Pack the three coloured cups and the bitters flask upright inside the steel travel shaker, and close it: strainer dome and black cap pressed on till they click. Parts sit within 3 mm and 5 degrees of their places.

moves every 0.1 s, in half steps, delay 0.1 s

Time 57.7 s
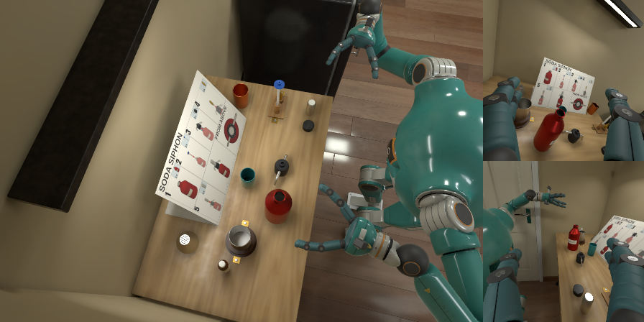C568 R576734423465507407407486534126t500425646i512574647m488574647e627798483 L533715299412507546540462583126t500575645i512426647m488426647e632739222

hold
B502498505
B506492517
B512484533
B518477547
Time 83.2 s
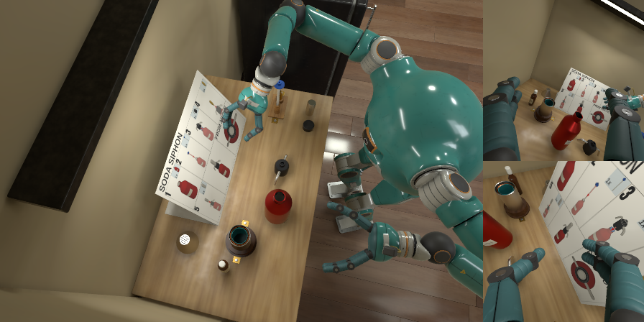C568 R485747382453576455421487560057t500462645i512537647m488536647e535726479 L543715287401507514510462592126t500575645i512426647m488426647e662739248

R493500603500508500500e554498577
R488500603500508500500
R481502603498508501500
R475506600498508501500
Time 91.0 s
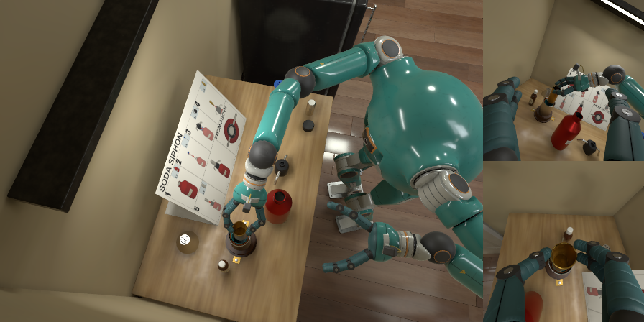C568 R486747300471572437405484525034t500473646i512523646m488527647e533724402 L543715287401507513510462592126t500575645i512426647m488426647e662739248

Rt500505499i500499500m500494499
Rt500506499i500498500m500493499
R500500500
R494508499499500498500t500505499m500493499
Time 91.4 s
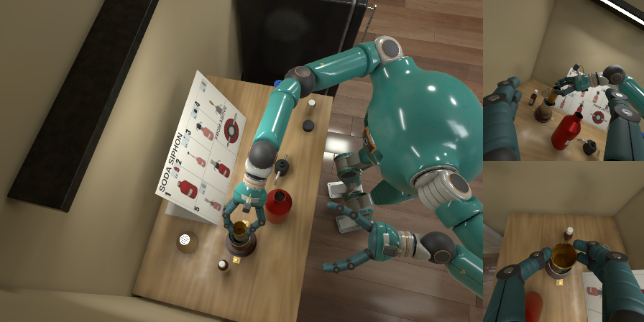C568 R486747300471572437405484525033t500474646i512522646m488527647e533724402 L543715287401507513510462592126t500575645i512426647m488426647e662739248

R491516496498500497500t500503499i500501500m500494499
R493522497t500502499m500495499
R497526499i500502500
R498534501t500502500i500502500
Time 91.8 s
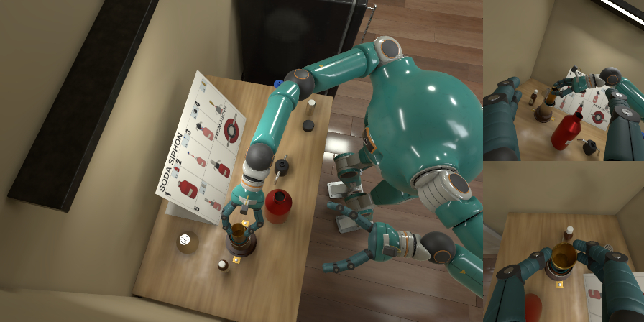C568 R485752299472572437404485525034t500474645i512523646m488527647e532727402 L543715287401507513510462592126t500575645i512426647m488426647e662739248

R498542501i500501500
R500552500t500504499i500499500m500494498
R500556500e491524508
R500546500i500499500e493518504
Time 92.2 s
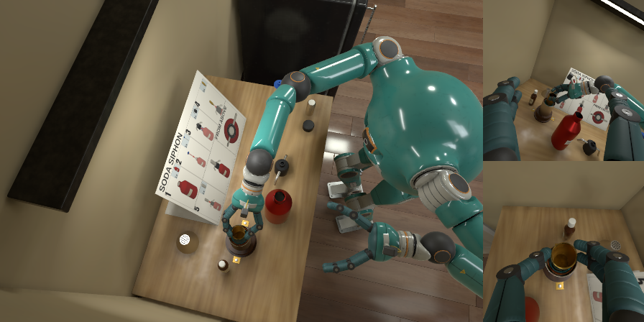C568 R485763299472572437404485525034t500474646i512523646m488527647e530733404 L543715287401507514510462592126t500575645i512426647m488426647e662739248

R500530500t500503499m500496499e497514507
R502516499t500501500m500498500
R500506500t500499500i500501500m500501500
Rt500497500i500503500m500502500
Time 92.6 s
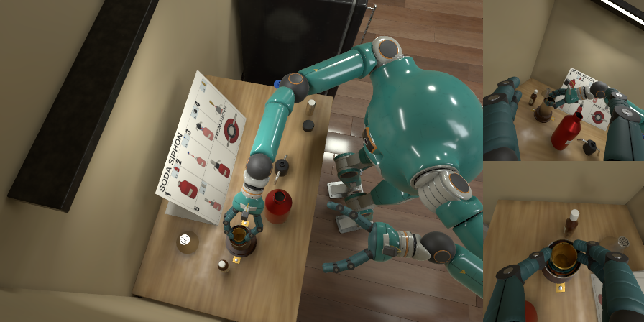C568 R485767299472572437404485525035t500473646i512523646m488528647e530735405 L543715287401507514510462592126t500575645i512426647m488426647e662739248

Rt500496500i500505500m500503500
Rt500495500i500506500m500504500
Ri500506500m500503500
Rt500498500m500501500
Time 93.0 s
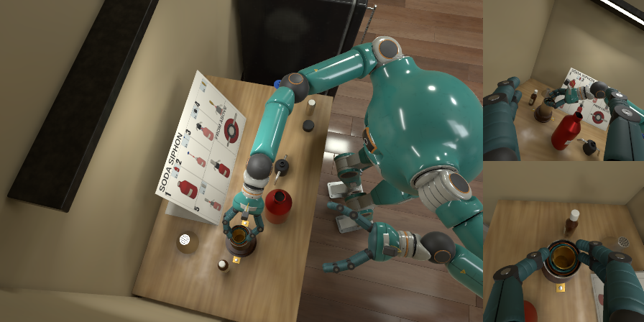C568 R485767299472572437404485525044t500468646i512528646m488531647e530735405 L543715287401507514510462592126t500575645i512426647m488426647e662739248

hold
hold
R500474512501502497500 L492516498500508500500t500496500i500504500m500504500
R500448526 L483534496499516503500t500488500i500512500m500512500
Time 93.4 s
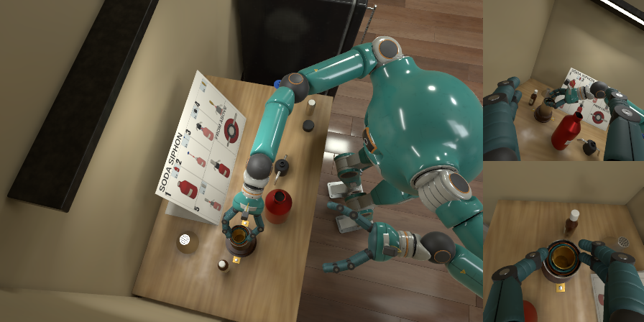C568 R485765300473572437404486526046t500468646i512531646m488531647e530734405 L542716287402507516512462592126t500574646i512427647m488427647e663739248

R499438552499502498500 L482540494499518503500t500488500i500512500m500512500
R500442577498502497500 L482538494499518503500t500490500i500511500m500511500
R499452597500504496500e476474595 L483532496499516503500t500493500i500511500m500511500
R501464605499504494500e480480601 L485530498499514503500t500494500i500511500m500511500
